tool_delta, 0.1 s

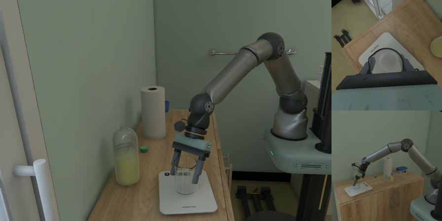R 45 473 716, -28 89 -36, -79 0 61, 70. Base. Camera 556, -1 34 94, 100 2 0

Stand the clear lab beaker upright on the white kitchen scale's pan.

R495500510500500500493 B500500500
